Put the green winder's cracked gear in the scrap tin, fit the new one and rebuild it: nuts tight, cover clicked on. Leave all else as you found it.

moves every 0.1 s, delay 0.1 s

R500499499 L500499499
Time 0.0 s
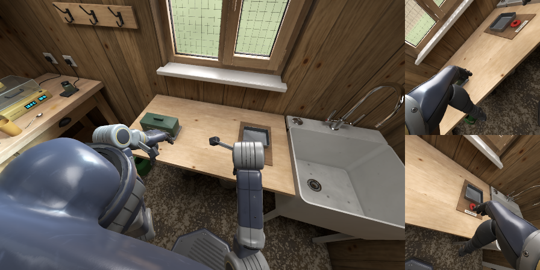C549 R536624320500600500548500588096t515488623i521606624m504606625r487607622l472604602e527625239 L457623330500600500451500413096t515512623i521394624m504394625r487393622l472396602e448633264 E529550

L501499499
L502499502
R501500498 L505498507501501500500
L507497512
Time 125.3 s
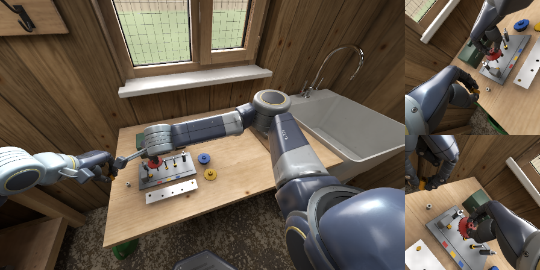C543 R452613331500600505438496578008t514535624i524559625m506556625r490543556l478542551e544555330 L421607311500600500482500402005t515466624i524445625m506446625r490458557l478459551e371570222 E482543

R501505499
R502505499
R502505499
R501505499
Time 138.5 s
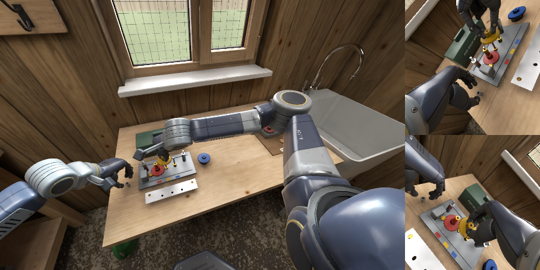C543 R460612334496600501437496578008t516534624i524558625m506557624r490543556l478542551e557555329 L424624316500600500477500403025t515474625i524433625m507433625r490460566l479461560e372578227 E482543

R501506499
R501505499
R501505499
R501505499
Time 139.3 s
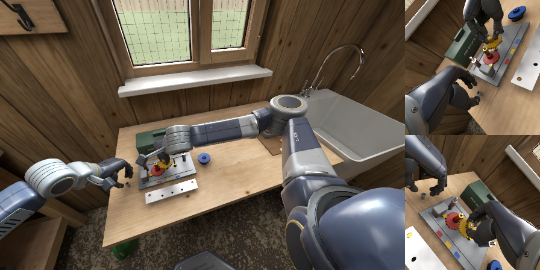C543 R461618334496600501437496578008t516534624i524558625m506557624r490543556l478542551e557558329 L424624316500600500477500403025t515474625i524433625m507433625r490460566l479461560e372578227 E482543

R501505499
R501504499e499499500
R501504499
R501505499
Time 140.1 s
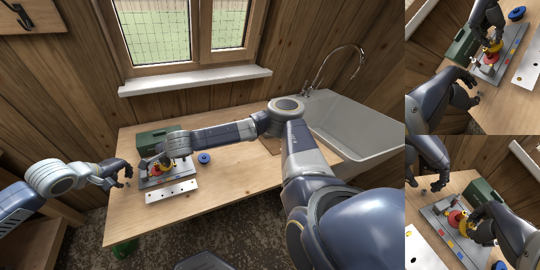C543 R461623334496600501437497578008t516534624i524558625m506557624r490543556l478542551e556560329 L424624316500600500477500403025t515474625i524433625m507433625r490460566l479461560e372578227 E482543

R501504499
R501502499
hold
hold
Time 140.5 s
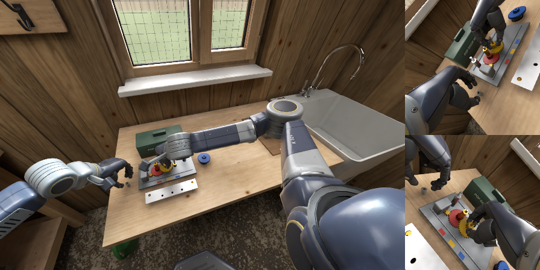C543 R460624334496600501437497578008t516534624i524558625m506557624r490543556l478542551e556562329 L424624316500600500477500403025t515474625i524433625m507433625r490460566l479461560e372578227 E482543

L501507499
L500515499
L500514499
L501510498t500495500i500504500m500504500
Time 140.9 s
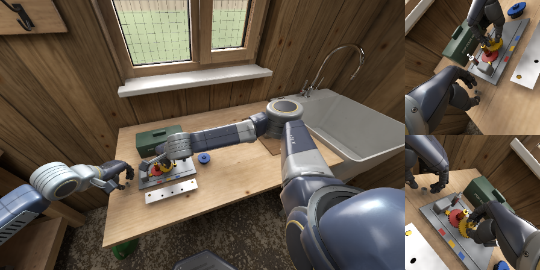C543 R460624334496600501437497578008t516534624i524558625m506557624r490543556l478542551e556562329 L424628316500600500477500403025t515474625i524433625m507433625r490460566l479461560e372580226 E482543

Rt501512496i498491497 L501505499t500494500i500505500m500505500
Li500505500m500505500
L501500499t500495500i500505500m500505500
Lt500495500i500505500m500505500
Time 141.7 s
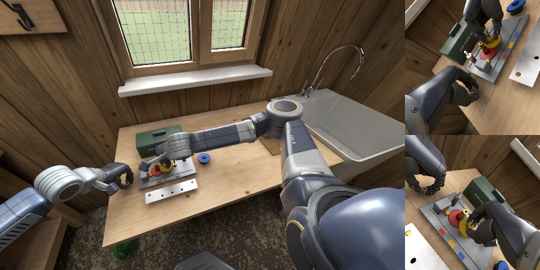C543 R461624334496600501437496578008t515534623i524558625m507557624r490543556l478542551e556562329 L424631316500600500477500403006t515465625i525443626m507443626r490460566l479461560e373582226 E482543

Lt501490497i499503498m499502498r500500498l500500498
Lt501487496i499504498m499502497r500500497l501500497
Rt501509498i498493498m500497499 Lm500504498
R501500499t500503499i499498499m500499499 Li498506498m500505498r500500497l501499497
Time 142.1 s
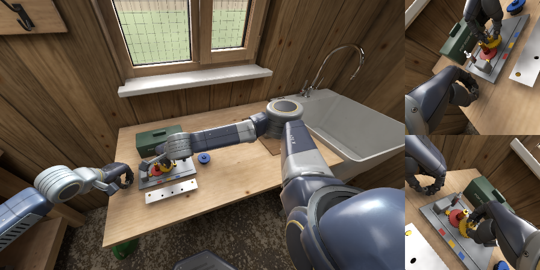C543 R461624334496600501437497578008t515534623i524558625m507557624r490543556l478542551e556562329 L424631316500600500477500403004t515463624i524443625m506443625r490460564l479460557e373582226 E482543

Rt500499500i500501500m500501500 Lt501491497r500500497
Rt500498500i500502500m500502500 Ll500500498
R501497499t500497500i500503500m500503500 L501497500r500500497l500500498
R501483499t500496500i500504500m500504500 L501484500t501490497i499507498l500500498
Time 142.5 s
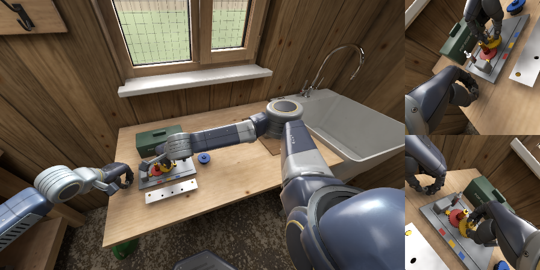C543 R461624334496600501437497578012t515532624i524561626m507559625r490543556l478542551e556562329 L424631316500600500477500403004t515463624i524443625m506444625r490460561l479460555e373582226 E482543

R501468500t500493500i500509499m500511500r500498503l500498504e503481499 L501469500r500499497l500499498e496480506
R501461499m500509501r500499503l500499503e503476498 L505459501l500499498e496474511
R504461500i499505500r500498507l501498506e505479497 L512456504500499500500e498475519
R518471505500498500500r500500504e521486494 L525464511499496500500r500499499l500499498e502477536
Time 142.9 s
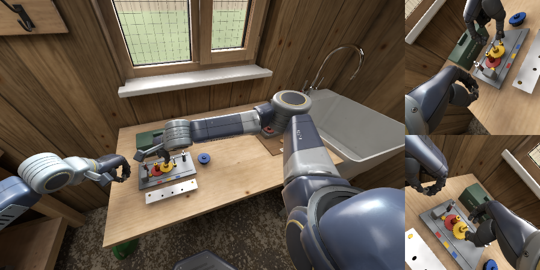C543 R461611334496600501437496578028t515526624i524569625m507569625r490542559l478540554e557555329 L426617317500600501477500403004t515463624i524443626m506444625r490459558l478459552e372575228 E482543

R534484510499495499500t500499501r500500504l500500503e539493490 L536475518499493500500e507480550
R545497514499494499500r500500502l500500502e549502485 L544485522500492500500e514485556
R550506515500493499500r500500502e552508480 L547493524500492500500r499499499e520488557
R550509514500493499500l501499502e550510476 L547496523500493500500e527490556
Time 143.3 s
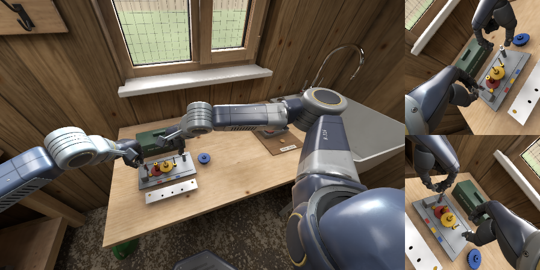C543 R476605339497600501432498573030t515525625i523569625m507569626r490541564l478540558e572551324 L442607325500600500487500401004t515463624i524443626m506444625r490458557l478458551e375565247 E482543

R548511514500493498500r500499501e545511474 L544498521501493500500e530494549
R543517512500493498500r500499501e536513475 L532507515501494500500e526500535
R535523509499494499500r500499501 L519515509
R521526506 L508512504500499500500
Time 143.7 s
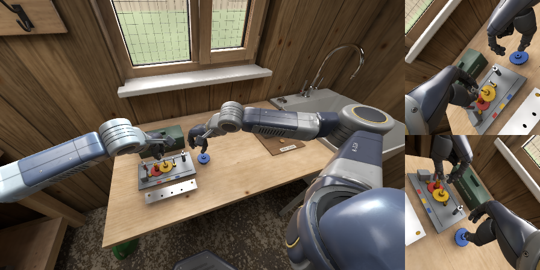C543 R494611345499600501425499566030t515525625i523569625m507569626r490541565l479539559e592556312 L457608333500600500496500400004t515463624i524443626m506444625r490458556l478458551e386563269 E482543

R509526502500499499500
R502516500
hold
hold
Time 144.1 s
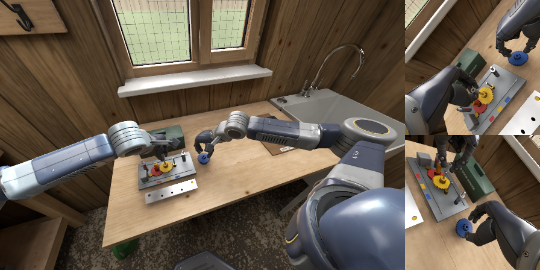C543 R501621347500600500423500564030t515525625i523569625m507569626r490540566l479539559e597563309 L459611334500600499497499400004t515463624i524443626m506444625r490458556l478458551e388564271 E482543

hold
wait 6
R499500499 L499499499
hold
hold
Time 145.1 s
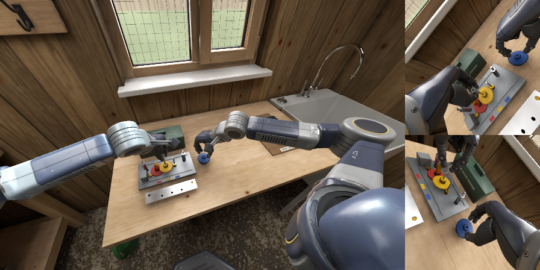C543 R500621347500600500423500564030t515525625i523569625m507569626r490540566l479539559e596563309 L459611334500600500497500400004t515463624i524443626m506444625r490458556l478458551e388564271 E482543

hold
L500501498502500500500
L500503496505500499500
L500504496506500498500
L500504498
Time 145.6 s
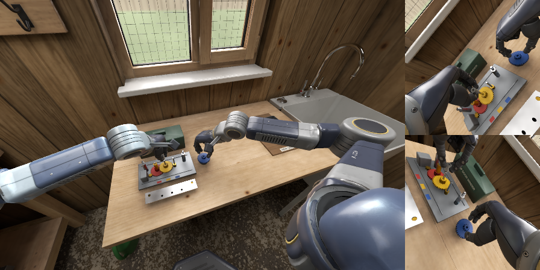C543 R500621347500600500423500564030t515525625i523569625m507569626r490540566l479539559e596563309 L459611334501600503497503400004t515463624i524443626m506444625r490458556l478458551e387565270 E482543

L500505499
L500505499
L500505499
L500505499
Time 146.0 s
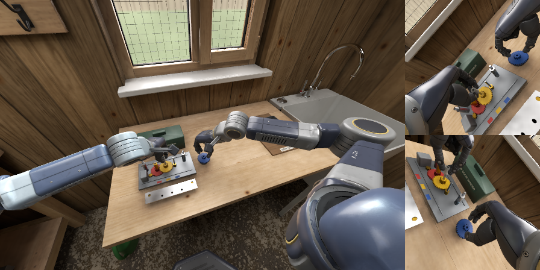C543 R500621347500600500423500564030t515525625i523569625m507569626r490540566l479539559e596563309 L459614334502600506497506400004t515463624i524443626m506444625r490458556l478458551e386568269 E482543

L500505499
L500505499
L500505499
L500505499e500500500
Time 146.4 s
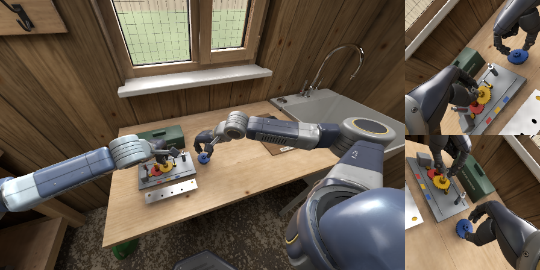C543 R500621347500600500423500564030t515525625i523569625m507569626r490540566l479539559e596563309 L459616334502600506497506400004t515463624i524443626m506444625r490458556l478458551e387569268 E482543

L499505499
L499505499
L500505499
L500504499t500490497r500499500
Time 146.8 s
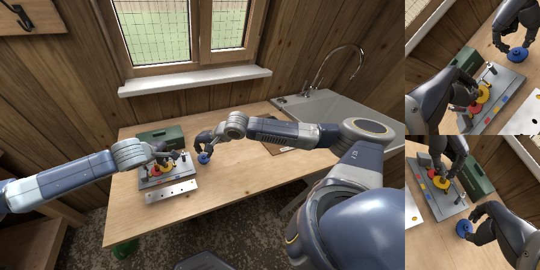C543 R500621347500600500423500564030t515525625i523569625m507569626r490540566l479539559e596563309 L459619334502600506497506400004t515463624i524443626m506444625r490458556l478458551e386570268 E482543

hold
hold
hold
R500506499
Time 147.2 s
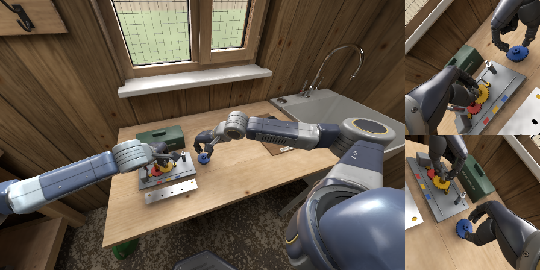C543 R500621347500600500423500564030t515525625i523569625m507569626r490540566l479539559e596563309 L459620334502600506497506400004t515463624i524444626m506444625r490457556l478458551e387571268 E482543

R500512500
R500511500e499504501
R500508499t500505500i500495500m500495500
R500504499t500512500i500488500m500488500
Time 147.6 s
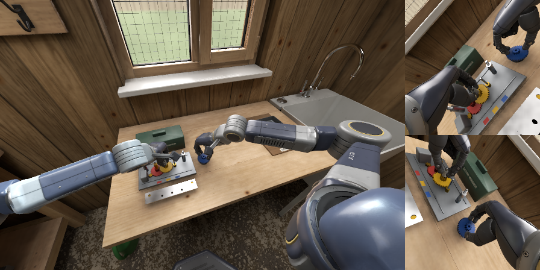C543 R500625347500600500423500564030t515525625i523569625m507569626r490540566l479539559e596565309 L459620334502600506497506400004t514463624i524444626m506444625r490457556l478458551e387571268 E482543

R500502499t500504499i500499499m500498499
Rt501512497i500496499m499496498r500500499l500501499 L499500499
Rt502517495i499492498m499493497r500500497l501500497
Rt502520494i499489498m499489497l501500497
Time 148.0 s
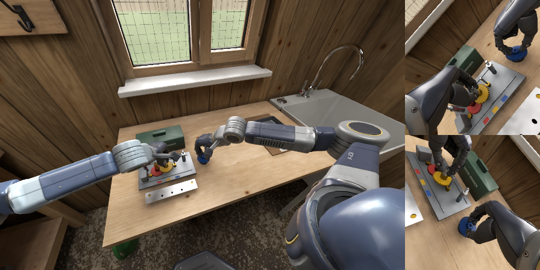C543 R500626347500600500423500564016t515532624i523564625m506563625r490540566l479539559e596566310 L459620334502600506497506400004t514463624i524444626m506444625r490457556l478458551e386571268 E482543

Rr500500497l501500497
Rm500494498r500500497l501500497
Ri498491497 Lt501492498i499505498m500504498
Rr500500497l500500498 L500500499t500497499i499502499m500501499
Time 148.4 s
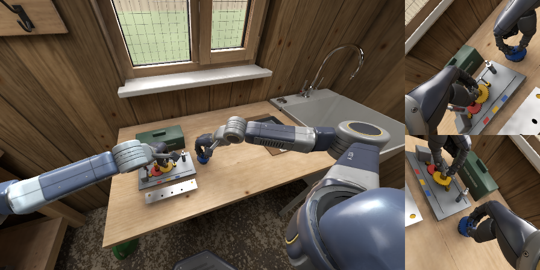C543 R500626347500600500423500564008t516537623i524561625m505558624r490540562l479539555e596566309 L459620334502600506497506400004t514463624i524443626m506444625r490457556l478458551e386571268 E482543

Rr500500497l500500498 Lt500501500i500499500m500499500
Lt500502500i500498500m500498500
R500499498 L499497499t500503500i500497500m500497500
R500485498r499501498l500501499 L499484499t500504500i500496500m500496500
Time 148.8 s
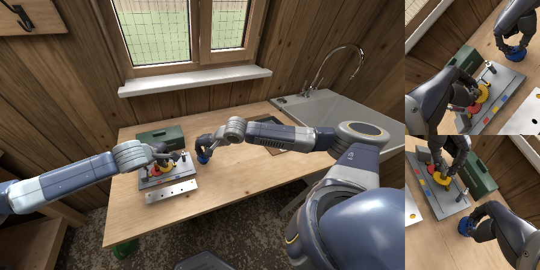C543 R500626347499600500423500564008t515537623i524561625m506558624r491540558l479539553e596566309 L459620334502600506497506400007t514465624i524442626m506443625r490457556l478458551e387571268 E482543

R498468498 L499470498i500496500m500496500r500501502l500501501
R492458496501501500500e494475506 L493465494500501500500t500511500i500489500m500489500r500502504l501503503e493480495
R482458493500503500500r500502499l500501499e487474511 L483469489499502501500t501511500i500489500m500489500r500501503l500501504e487481484
R467471489500506500500e470478522 L469483482499503501500m500491500r500501506l500501503e478492470
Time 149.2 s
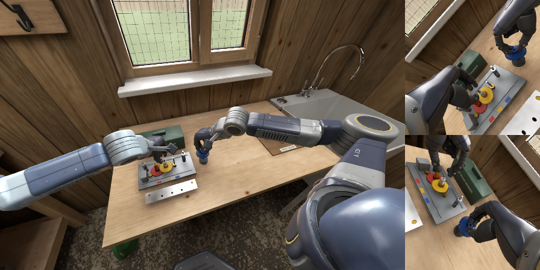C543 R499617347500600500424500564008t515537623i524561625m506558624r490541557l479540552e595559310 L459612333502600506497506400015t514468624i524438626m506438625r490458557l478459551e385565267 E482543

R454486485500509500500e456483529 L459496476498504500500l500501506e473502454
R448493483500510500500e447488530 L455502474498505500500r500501505e475506447
R450497484500509500500e444492526 L455502473498505500500r500500502e479507445
R463508487500507500500 L457502473498505500500r500500502e485507444
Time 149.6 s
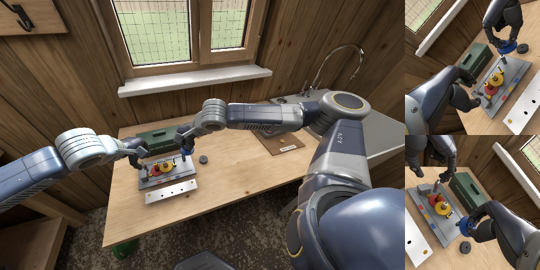C543 R481606341500600500432500573008t515537623i524561625m506558624r490542556l478541551e578551321 L442606324501600503490503401036t515479624i524428626m506428625r490459564l478461558e375564249 E482543

R478515491501505500500 L459502475498505501500e490507447
R490511495 L467501479498504501500e495506457
L476501484e499506470
L488501492l501500500e499502484
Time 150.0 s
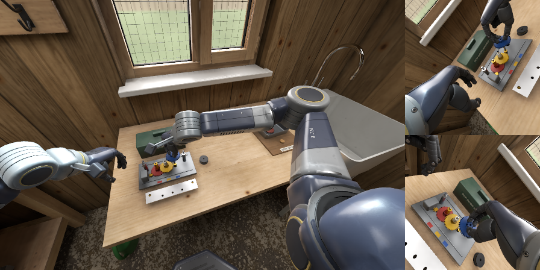C543 R469611337501600501438500578008t515537623i524561625m506558624r490542556l478541551e564551327 L424607313501600501483501401036t515479624i524428626m506428625r490459566l478461559e371567226 E482543

R502500500 L497500498500501500500
hold
hold
hold
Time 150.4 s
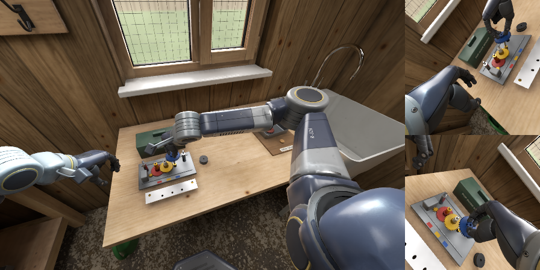C543 R469611337500600501438500578008t515537623i524561625m506558624r490542556l478541551e564551327 L420607311501600500482501402036t515479624i524428626m506428625r490459566l479461559e370568221 E482543

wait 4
R502500499 L502500499
hold
hold
hold
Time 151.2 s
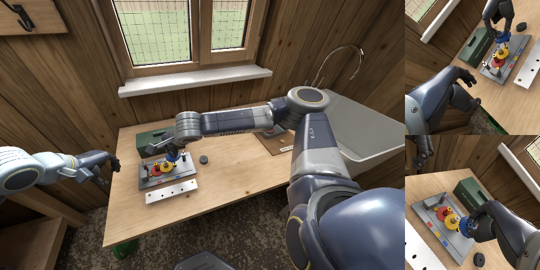C543 R469611337500600501438500578008t515537623i524561625m506558624r490542556l478541551e564552327 L420607311501600500482500402036t515479624i524428626m506428625r490459566l479461559e370568221 E482543

R501500499500500501500
R503502498502500502500
R503504497502500502500
R502504497
R501504499
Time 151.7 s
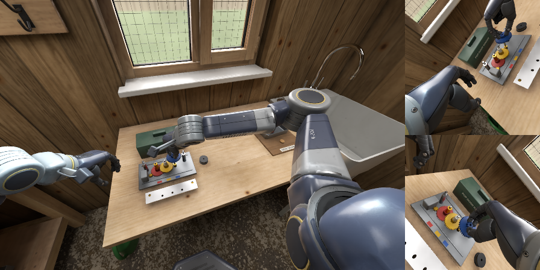C543 R470612337498600502438497578008t515537623i524561625m506558624r490542556l478541551e566553326 L420607311501600500482500402036t515479624i524428626m506428625r490459566l479461559e370568221 E482543

R501505500
R501507499
R501506499
R501505499
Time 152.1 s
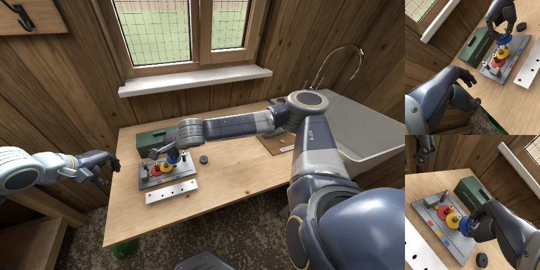C543 R470614337498600502438497578007t515537623i524561625m506558624r490542556l478541551e566554327 L420607311501600500482500402036t515479624i524428626m506428625r490459566l479461559e370568221 E482543

R501504499
R501505499i498490497m500495498r500501499l500501500
R501505499
R501505499
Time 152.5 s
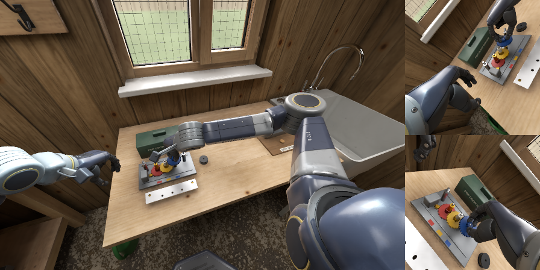C543 R470617337498600502438497578007t515537623i524561625m506558624r490542556l478541551e565556327 L420607311501600500482500402036t515479624i524428626m506428625r490459566l479461559e370568221 E482543

R501505499
R501505500
R501505499
R501505499
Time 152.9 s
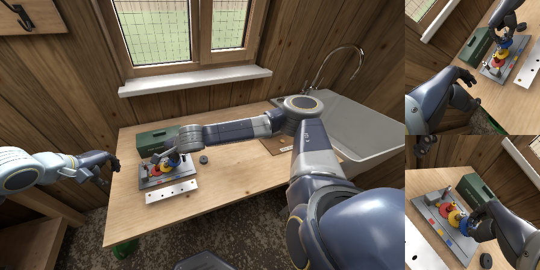C543 R470619337498600502438497578008t515537623i524562626m506559625r490543556l478542551e565558327 L420607311501600500482500402036t515479624i524428626m506428625r490459566l479461559e370568221 E482543

R501505499
R501505499e499501500
R501505499
R501504499
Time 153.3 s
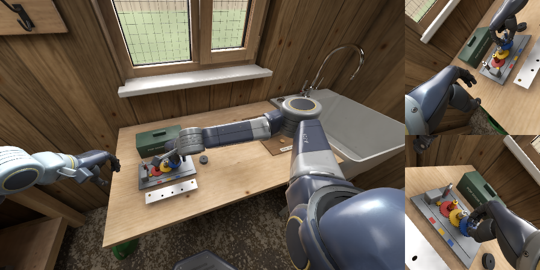C543 R470621337498600502438497578008t515537623i524562626m506559625r490543556l478542551e565558327 L420606311501600500482500402036t515479624i524428626m506428625r490459566l479461559e370568221 E482543

R501503499
hold
hold
R501501500t501509497i499493498m500496499
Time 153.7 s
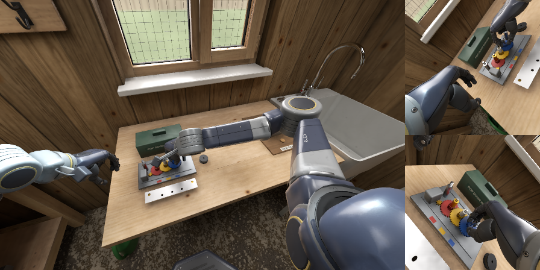C543 R470622337498600502438497578008t515537623i524561626m506559625r490543556l478542551e565558327 L420606311501600500482500402036t515479624i524428626m506428625r490459566l479461559e370567222 E482543

Rt500502500i500498500m500499500
Rt500499500i500501500m500501500
Rt500498500i500503500m500503500
R502500499t500497500i500504500m500504500
R502497499t500494500i500506500m500506500r500499501l500500501
R501483500t500489500i499508499m500508500r500498504l501498503
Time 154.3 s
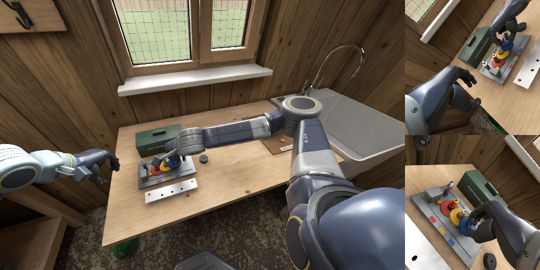C543 R470622337498600502438497578014t515535624i524565626m506562625r490543556l478542551e565558327 L420606311501600500482500402036t515479624i524428626m506428625r490459566l479461559e370567222 E482543

R503469500t500493500i500502499m500503500l501497504
R514464503500497500500t500488501i500508500m500509501r500498507l500499503e518479492
R526468507500495500500t500487500i500510500m501512500r500499505l500499502e532481486
R539480512499493499500t500489500r500500504l500500502e544491480
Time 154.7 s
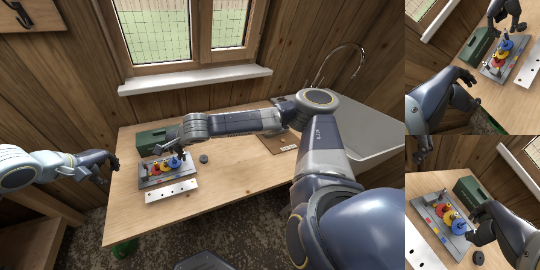C543 R474609338498600502436497576033t515523624i524572625m506571625r490540562l478540555e569552325 L420606311501600500482500402036t515479624i524428626m506428625r490459566l479461559e370567222 E482543

R547494515499491499500i500505500r500500502e548503475
R547507514499490499500m500502500r500500502l501500502e547512473
R542516512499490499500r500500502e537515475
R529524509499494499500l500500502e522517484
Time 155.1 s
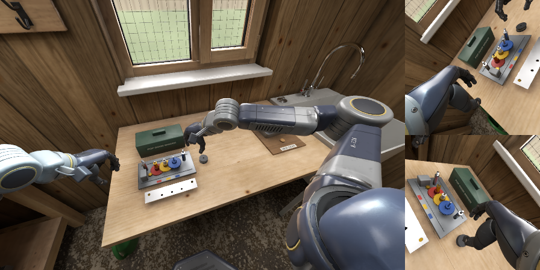C543 R493608344499600500426499567050t515515624i524580625m507579625r490540565l479539557e589552315 L420606311501600500482500402036t515479624i524428626m506428625r490459566l479461559e370567222 E482543

R517530505l500500502e511517492
R508531502
R503528500
R501516499
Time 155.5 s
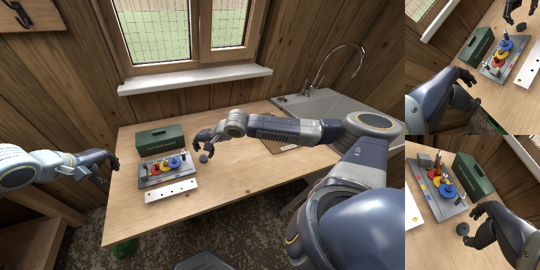C543 R500619347500600500424500564050t515514624i524580625m506580625r490540566l479539559e596559310 L420605311501600500482500402036t515479624i524428626m506428625r490459566l479461559e370567222 E482543

R501504499
hold
hold
R500500499
hold
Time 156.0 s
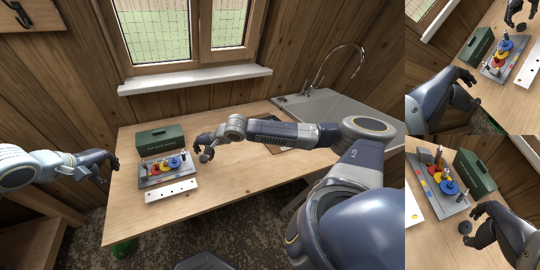C543 R500624347500600500424500565050t515514624i524580625m506580625r490540566l479539559e596562310 L420605311501600500482500402036t515479624i524428626m506428625r490459566l479461559e370567222 E482543

hold
R500499499
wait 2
R500508500
R500516500e499507501
R500516500
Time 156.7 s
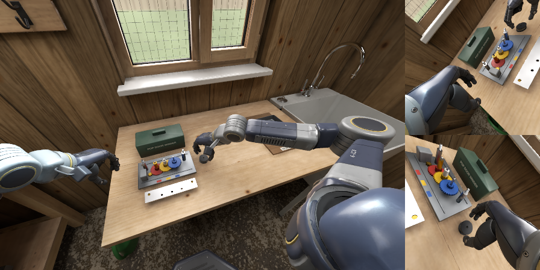C543 R500625347500600500424500565050t515514624i524580625m506580625r490540566l479539559e596563310 L420605311501600500482500402036t515479624i524428626m506428625r490459566l479461559e370567222 E482543

R500511499t500504500i500496500m500496500
R501506499t500512500i500488500m500488500
Ri500488500m500488500
Rt500510500i500489500m500489500
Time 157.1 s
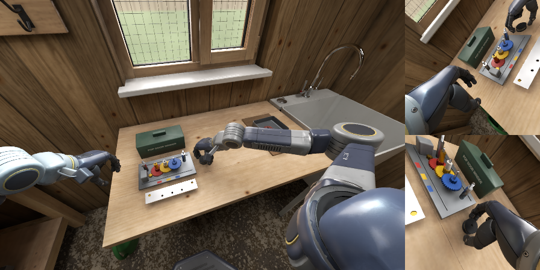C543 R500632347500600500424500564047t515516624i524578625m506577625r490540566l479539559e595567310 L420607311501600500482500402036t515479624i524428626m506428625r490459566l479461559e370568221 E482543

Rt500501500i500498500m500499500
R500501499t500505499i499498499m500498499r500500498l500500499
Rt501511497i499496498m500496497r500500497l501500497
Rt501512497
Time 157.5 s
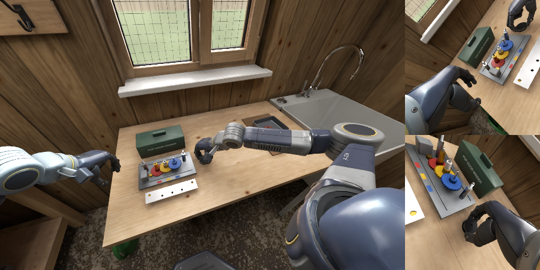C543 R500632347500600500424500565029t515524624i524568625m506568625r490540566l479539559e595567310 L420607311501600500482500402036t515479624i524428626m506428625r490459566l479461559e370568221 E482543

Rt501513497i499494499m500493498r500500497
Rr500500497l500500498
Rt501511498l500500498
R501498499r500500497l500501498
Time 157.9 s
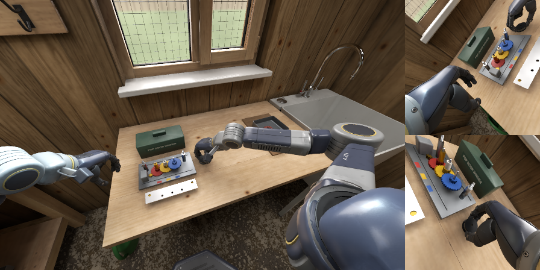C543 R500632347500600500424500565027t515526624i523568625m507568625r490540562l479539556e595567310 L420607311501600500482500402036t515479624i524428626m506428625r490459566l479461559e370568222 E482543

R501486499
R500472499r500500497l500501498
R497462498e499477502 Le500499501
R493457497e495473504
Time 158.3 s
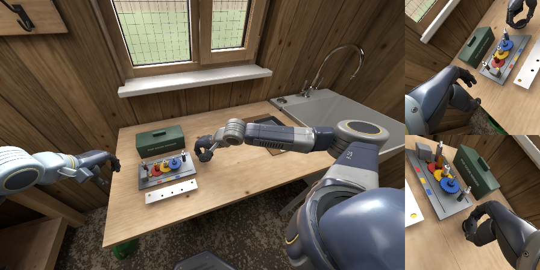C543 R500626347500600500424500565026t515527624i523568625m507568625r491540559l479540554e596564310 L420607311501600500482500402036t515479624i524428626m506428625r490459566l479461559e370568221 E482543

R482461494500502500500r499501499l500501498e486476511
R471469490500505500500e477481518
R463480488500507500500e467483523
R458491487500508500500r500501499e458487525
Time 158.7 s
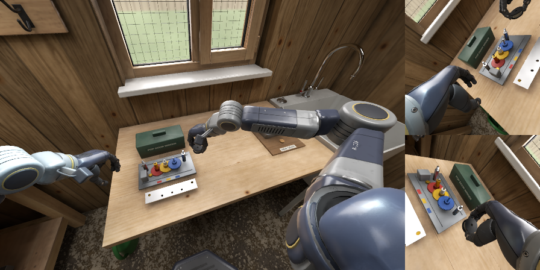C543 R492609344500600500426500567026t515527624i523568625m507568625r490541557l478541551e590553314 L420607311500600500482500402036t515479624i524428626m506428625r490459566l479461559e370568221 E482543

R457497486500509500500
R459501486500508500500
R471509490500506500500m499493497r500502499
R484515494
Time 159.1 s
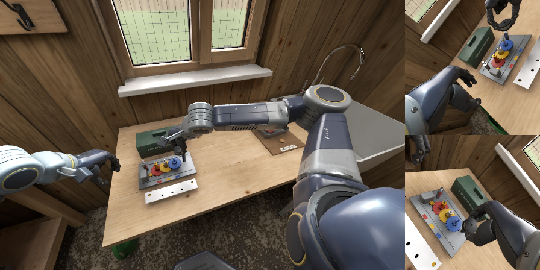C543 R474607339500600500435501576026t515527624i523568625m507568625r490542556l478541551e570549324 L420607311501600500482500402036t515479624i524428626m506428625r490459566l479461559e370567221 E482543

R494511497501501501500
hold
hold
hold
